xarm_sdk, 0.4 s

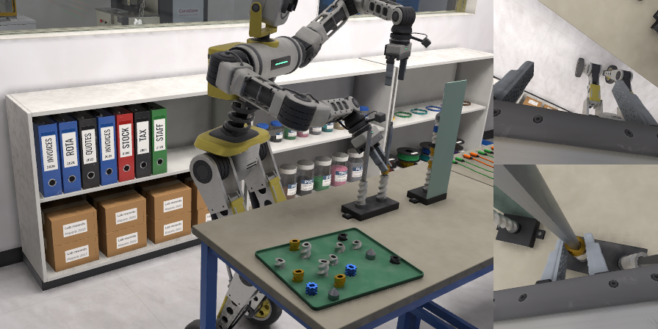R 491 9 135, 67 3 -74, 5 -100 0, 25. L 378 317 333, 0 0 -100, 0 -100 0, 110. Base. Camera 1030 -1572 741, -51 78 -36, 83 56 4
right.set_servo_cartesian([491.1, 8.5, 134.6, 179.9, -42.2, 2.7])
right.set_gripper_position(193)
left.set_servo_cartesian([378.2, 316.8, 332.7, 180.0, 0.0, 0.0])
left.set_gripper_position(850)
base.move(0.0, 0.0, 0.0)

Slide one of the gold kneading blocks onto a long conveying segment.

right.set_servo_cartesian([491.2, 8.4, 127.0, 179.9, -42.2, 2.7])
right.set_gripper_position(0)
left.set_servo_cartesian([378.2, 316.8, 332.5, 180.0, 0.0, 0.0])
